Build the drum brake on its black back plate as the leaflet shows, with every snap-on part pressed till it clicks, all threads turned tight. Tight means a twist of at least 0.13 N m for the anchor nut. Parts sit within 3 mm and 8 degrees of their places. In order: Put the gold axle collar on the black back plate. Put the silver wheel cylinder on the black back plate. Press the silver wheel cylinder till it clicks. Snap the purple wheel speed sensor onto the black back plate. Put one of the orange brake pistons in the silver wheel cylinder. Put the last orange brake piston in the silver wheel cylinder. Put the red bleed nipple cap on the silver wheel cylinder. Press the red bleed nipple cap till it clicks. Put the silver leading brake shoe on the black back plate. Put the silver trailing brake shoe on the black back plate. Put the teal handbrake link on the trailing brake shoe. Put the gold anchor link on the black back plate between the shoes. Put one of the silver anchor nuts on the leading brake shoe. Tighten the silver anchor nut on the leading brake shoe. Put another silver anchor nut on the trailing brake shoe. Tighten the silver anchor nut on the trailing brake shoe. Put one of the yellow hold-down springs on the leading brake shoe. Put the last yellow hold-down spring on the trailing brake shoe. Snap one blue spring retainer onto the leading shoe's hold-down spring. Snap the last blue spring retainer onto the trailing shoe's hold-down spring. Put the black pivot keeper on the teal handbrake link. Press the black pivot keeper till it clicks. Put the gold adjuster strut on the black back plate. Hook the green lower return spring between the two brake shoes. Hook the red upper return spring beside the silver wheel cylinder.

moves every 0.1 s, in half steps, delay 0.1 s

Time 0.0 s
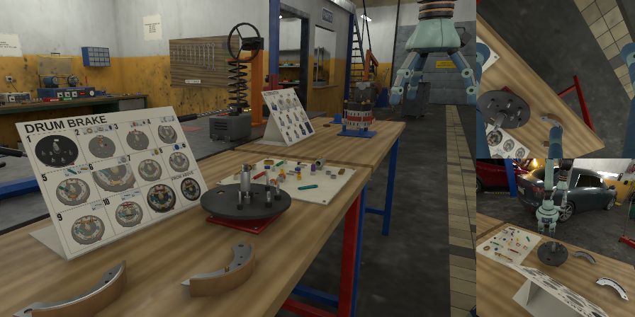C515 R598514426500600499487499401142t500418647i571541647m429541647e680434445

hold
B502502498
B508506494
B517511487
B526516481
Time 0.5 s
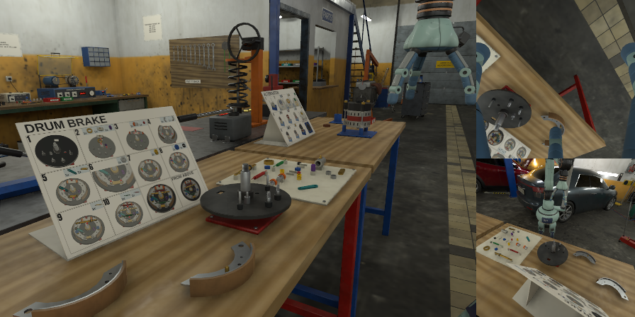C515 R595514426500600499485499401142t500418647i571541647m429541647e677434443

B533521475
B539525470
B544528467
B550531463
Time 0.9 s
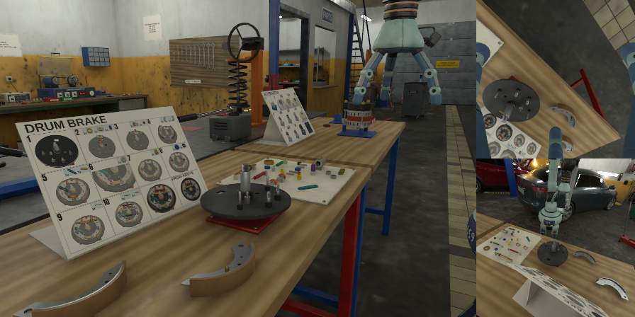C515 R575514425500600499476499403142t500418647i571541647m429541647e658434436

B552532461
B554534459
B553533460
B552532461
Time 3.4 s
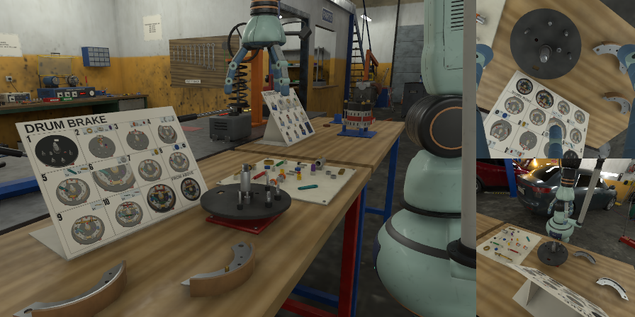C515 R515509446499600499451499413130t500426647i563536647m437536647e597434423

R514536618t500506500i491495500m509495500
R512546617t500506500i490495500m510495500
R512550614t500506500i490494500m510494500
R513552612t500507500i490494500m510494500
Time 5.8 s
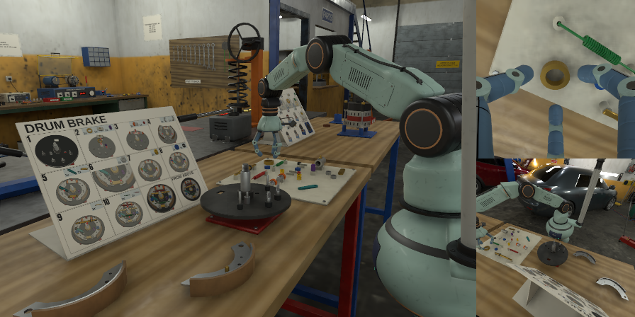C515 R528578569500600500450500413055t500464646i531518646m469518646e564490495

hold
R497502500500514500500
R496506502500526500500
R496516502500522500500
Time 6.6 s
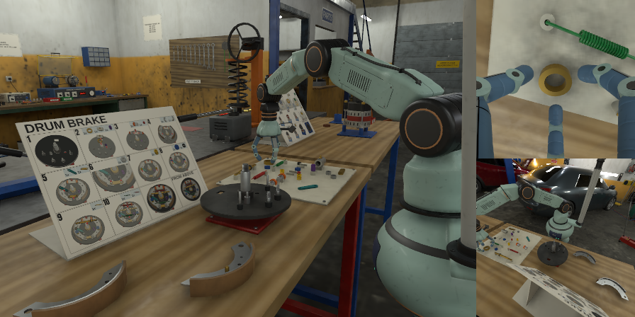C515 R527584570500600500436500423055t500464646i531518646m469518646e563494496

R500506500
hold
Rt500505500i496498500m503498500
hold
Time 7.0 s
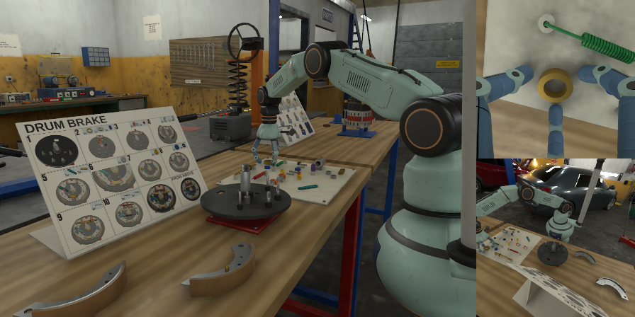C515 R527585570500600500436500423054t500465646i530518646m470518646e563494496

Rt500505500m503498500
Rt500505500i497498500m503498500
Rt500505500i497498500m503498500
Rt500505500i497498500m503498500
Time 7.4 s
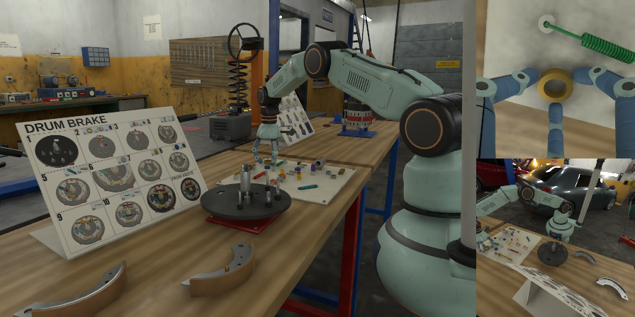C515 R527585570500600500436500423043t500472646i526515646m474515646e563494496

Rt500505500i497498500m503498500
Rt500505500i497498500m503498500
Rt500501500i497498500m503498500
Rt500501500i499500500m501500500
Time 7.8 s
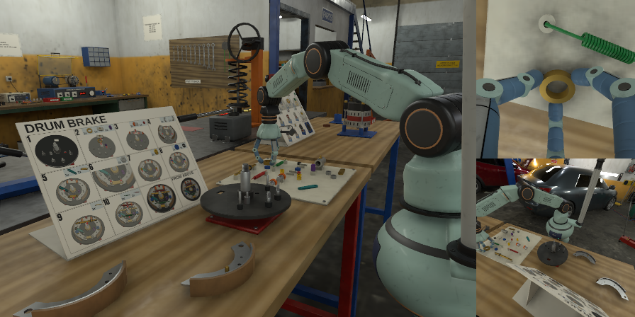C515 R527585570500600500436500423037t500476647i524514647m476514646e563494496

R500500500t500509496i489494496m510494496
Rt500518492i480488490m520489490
Rt500522489i474485485m526485485
Rt500520490
R500494500
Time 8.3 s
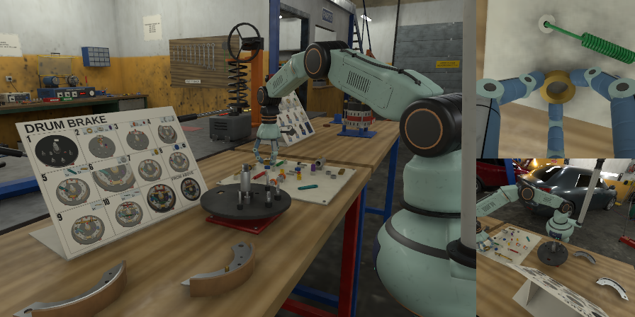C515 R527585570500600500436500423033t500479646i522513646m477513646e563494496

R500486500
R500478500t500513494i481490491m519489491
R500470500t500512495i482491492m518489492
R500474500t500514494i481490491m519489491
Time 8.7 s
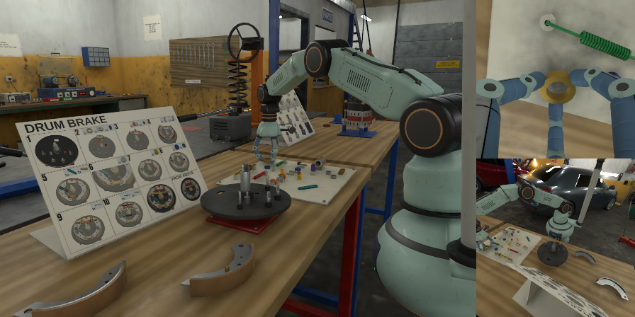C515 R527582570500600500436500423033t500479646i522513646m477513646e563492495

R500486500t500516493i478489489m522487489
Rt500518491i476487487m525486486
Rt500519491i475486486m526486485
hold
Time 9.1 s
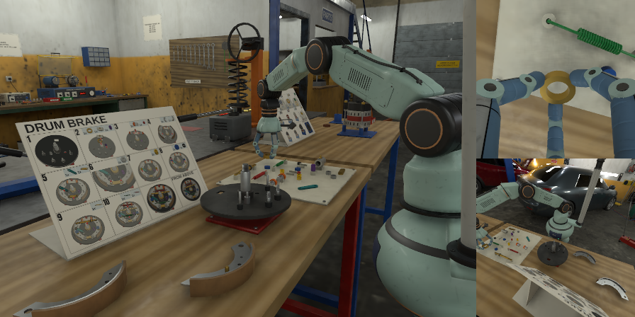C515 R527579570500600500436500423033t500479646i522513646m477513646e563491495

R500490497i475487486
R498470490
R495450472
R489440447
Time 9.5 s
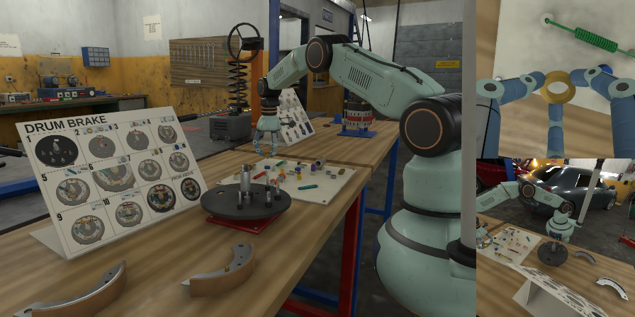C515 R527575568500600500436500423033t500479646i522513646m477513646e563486492

R486440423
R483448411
R480456405
R480462402
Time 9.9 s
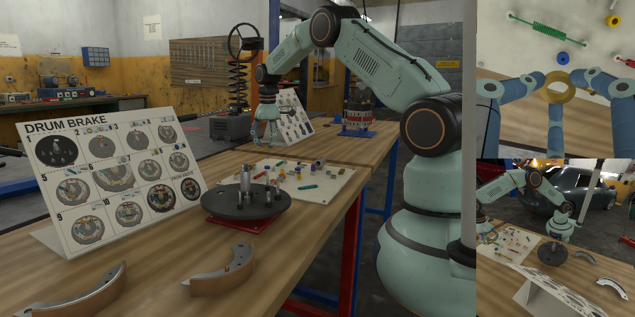C515 R524564553500600501436500423033t500479646i522513646m477513646e564471482

R481466401
R479468400
R479472400
R479474400
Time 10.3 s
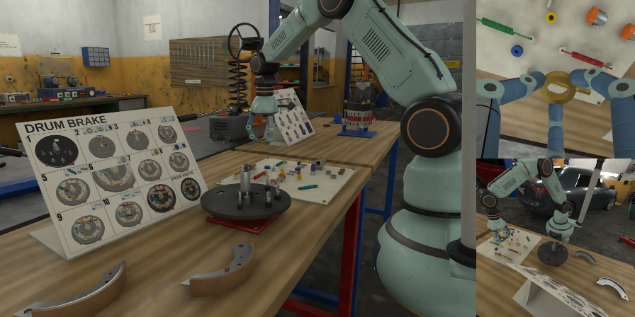C515 R520556528500600501436501423033t500479646i522513646m477513646e565454463

R479474400i474488486
R478472398
R479472400
R479472397
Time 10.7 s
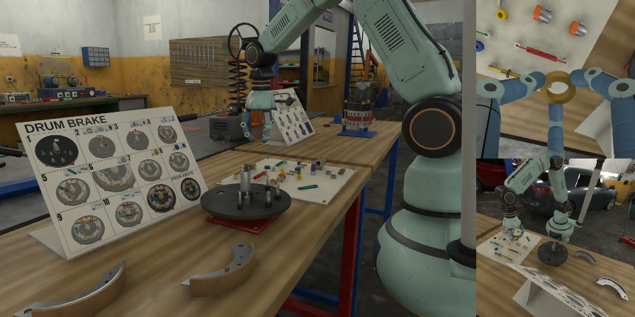C515 R515550506500600501436501423033t500479646i522513646m477513646e569446449

R479474400
R478474398
R479476397
R479478397
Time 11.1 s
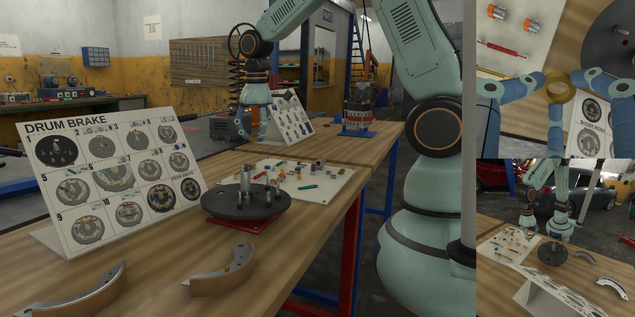C515 R511544483500600501436501423033t500479646i522513646m477513646e574441437

R479482397
R479488397
R480504402
R480524408
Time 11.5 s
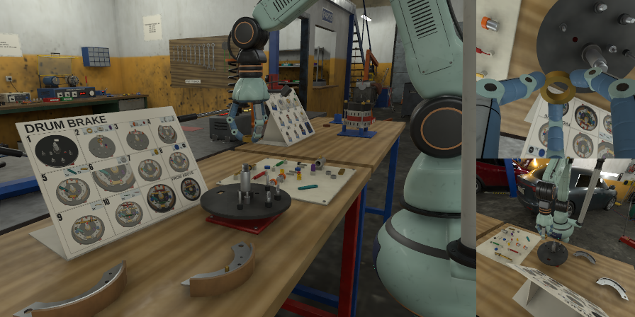C515 R507541460500600501436501423033t500479646i522513646m477513646e578438430

R484536435
R493542468
R496534492
R500516500
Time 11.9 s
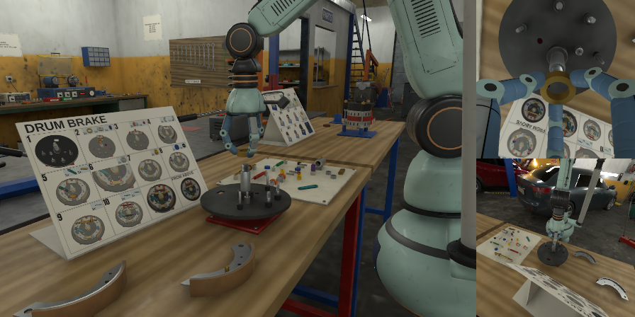C515 R505549448501600500436501423033t500479646i522513646m477513646e574439430

Rt500515493i477490488m524488488
Rt500511495i481492491m519491491
hold
R499502502t500512495
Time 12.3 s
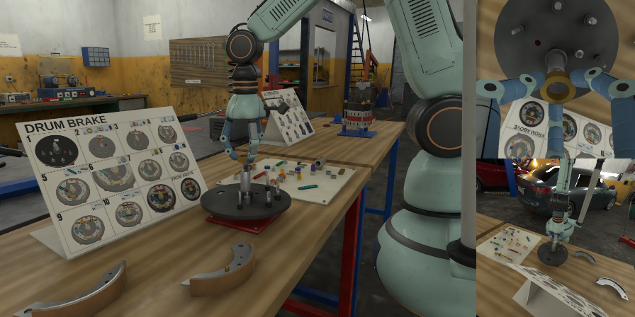C515 R505550448500600500436500423033t500479646i522513646m477513646e574440430

R500504503m520491491
R500510503
R502522501
R500532500
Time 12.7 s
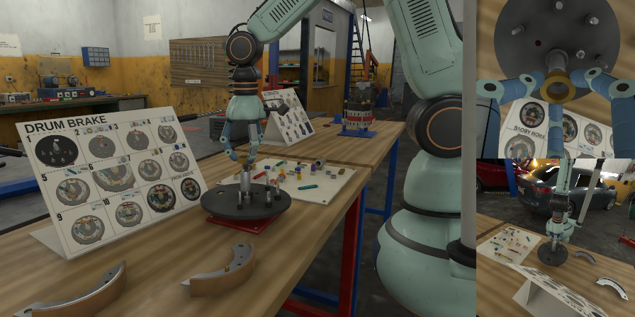C515 R505552449500600500436500423033t500478646i522514646m477513646e572440430

R500534500
R500534500t500514494i478490490m522489489
R500534500t500516493i476489488m525488487
R500536500t500518491i474487485m527487485
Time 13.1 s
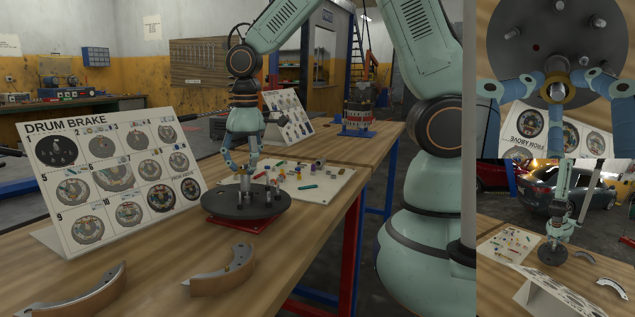C515 R505560449500600500436500423033t500478646i522514646m477513646e568442432

R500534500
R500534500t500512495i480491491m521491490
R498532499t500511496i481492492m520491491
R498524499
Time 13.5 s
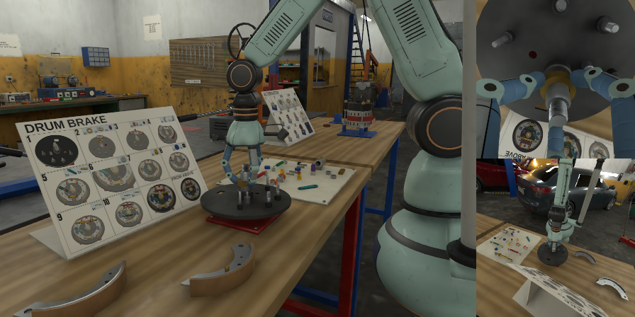C515 R505567449500600500436500423033t500479645i522513646m477514646e564444433

R500510500t500512495
hold
Rt500514493i478491489m522489489
Rt500516492i475489487m524488487
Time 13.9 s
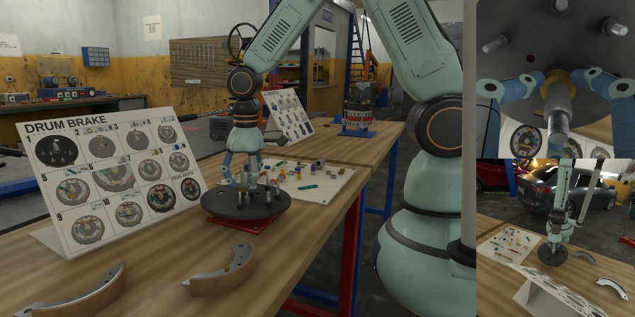C515 R505569449500600500436500423034t500478646i523513646m477514646e562445433

Rt500508497i487494495m513494495
Rt500499500i500500501m500500501
Rt500497500i502501500m498501500
Rt500496500i503502500m497502500
Rt500492500i505503499m495503499
Ri505503500m495503500
Ri502501501m498501501
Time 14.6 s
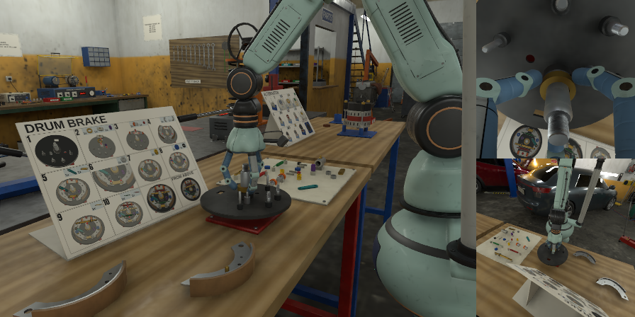C515 R505570449500600500436500423044t500472646i527516646m473516646e562445434

Ri500500501
R500488500
R502468501500502500500m501499500
R512450517500508500500t500492501i506503500m495503500
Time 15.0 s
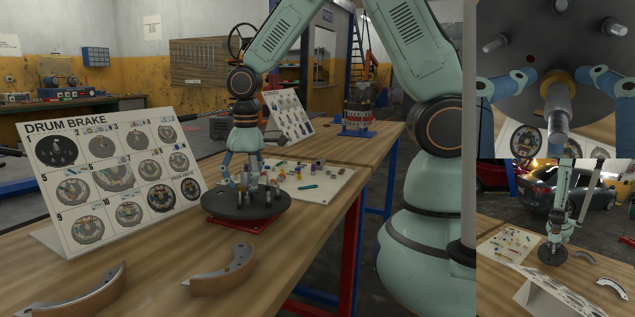C515 R505569449500600500436500423048t500469646i528516647m472517647e563444433

R526438540500516500500
R541442560500524500500
R551456576500530500500t500498500
R556472586500532500500
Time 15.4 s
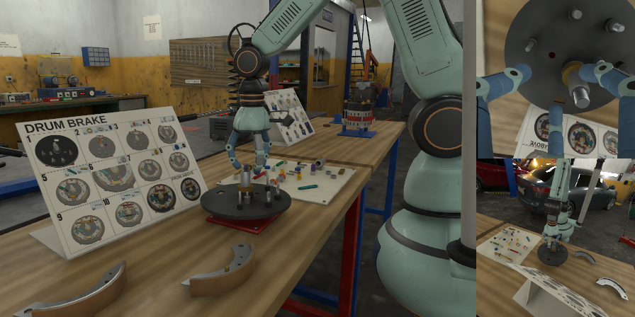C515 R512555459500600500426500433061t500461647i533519647m467519647e575439433

R556484586501534498500
R558492587501534498500
R558496587501534498500
R561500590501536498500
